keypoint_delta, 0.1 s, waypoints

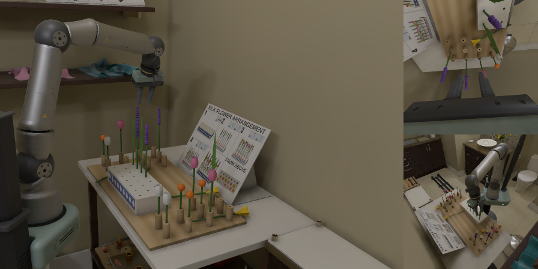R -204 355 1492, -19 93 31, -86 0 -51, 32. Camera 670, 1 31 95, 100 -4 0

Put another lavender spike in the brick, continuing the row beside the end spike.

R481519571500501497500500497
